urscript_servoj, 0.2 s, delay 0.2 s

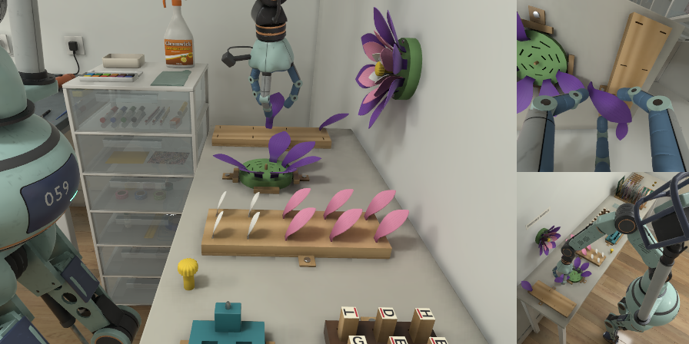R joints -31 29 107 13 30 -61, 410 301 124, 4 22 -98, 15 96 22, 50, tips 0 -32 146, 28 16 146, -30 16 147. Torso joints 290. Base. Camera 481 -534 365, -10 89 -44, 99 13 3
servoj([-0.5359, 0.5114, 1.8727, 0.2207, 0.5191, -1.0732])
rq_move(166)
set_thumb([0.000, -0.032, 0.146])
set_index([0.028, 0.016, 0.146])
set_middle([-0.030, 0.016, 0.147])
set_torso([0.290])
set_base([0.000, 0.000, 0.0000])

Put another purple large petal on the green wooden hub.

servoj([-0.4240, 0.4897, 1.9369, 0.2879, 0.6221, -1.8147])
rq_move(169)
set_index([0.027, 0.016, 0.146])
set_middle([-0.029, 0.016, 0.147])
